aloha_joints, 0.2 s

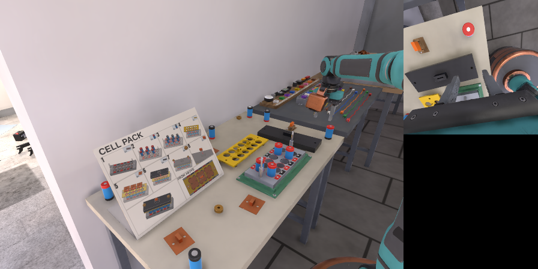R joints 58 -1 101 1 80 -138, 370 -496 154, 1 1 -100, -98 18 0, 52. Base. Camera 284 624 605, 50 -73 -46, -84 -54 -5
[1.018, -0.015, 1.770, 0.013, 1.392, -2.413, 0.47, 0.000, 0.000, 0.000]

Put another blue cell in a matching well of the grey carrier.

[1.098, 0.061, 1.715, 0.005, 1.367, -2.491, 0.47, 0.000, 0.000, 0.000]
